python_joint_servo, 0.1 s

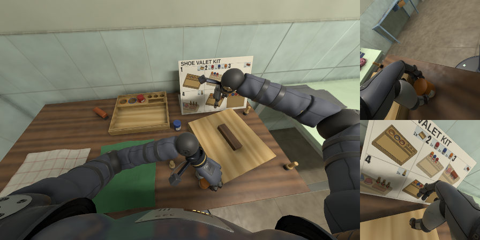R joints 77 38 -79 103 46 -84 73, 599 -150 153, 0 0 -100, 99 -17 0, 55, tips 15 12 124, 24 82 125, 6 82 125, -10 40 66, -22 39 59. L joints 35 12 -68 121 60 -85 -27, 235 -90 52, 0 0 -100, 46 89 0, 35, tips 15 -20 124, 24 -71 125, 7 -70 125, -10 -40 64, -21 -40 57. Torso joints 680. Base. Head 4 52. Camera 125 5 585, 61 4 -79, 7 -100 0
right.servo_j([1.348, 0.665, -1.378, 1.792, 0.795, -1.468, 1.280])
right.gripper.move(0.055)
right.move_thumb(0.015, 0.012, 0.124)
right.move_index(0.024, 0.082, 0.125)
right.move_middle(0.006, 0.082, 0.125)
right.move_ring(-0.010, 0.040, 0.066)
right.move_little(-0.022, 0.039, 0.059)
left.servo_j([0.611, 0.213, -1.195, 2.119, 1.054, -1.479, -0.477])
left.gripper.move(0.035)
left.move_thumb(0.015, -0.020, 0.124)
left.move_index(0.024, -0.071, 0.125)
left.move_middle(0.007, -0.070, 0.125)
left.move_ring(-0.010, -0.040, 0.064)
left.move_little(-0.021, -0.040, 0.057)
torso.move(0.680)
base.move(0.000, 0.000, 0.000)
head.move(0.070, 0.907)

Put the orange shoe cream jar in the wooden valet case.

right.servo_j([1.348, 0.664, -1.378, 1.791, 0.794, -1.469, 1.280])
right.move_middle(0.006, 0.081, 0.125)
left.servo_j([0.647, 0.222, -1.143, 2.168, 1.095, -1.521, -0.415])
left.gripper.move(0.020)
left.move_thumb(0.017, -0.041, 0.119)
left.move_index(0.022, -0.058, 0.123)
left.move_middle(0.006, -0.059, 0.122)
left.move_ring(-0.010, -0.040, 0.061)
left.move_little(-0.020, -0.040, 0.055)
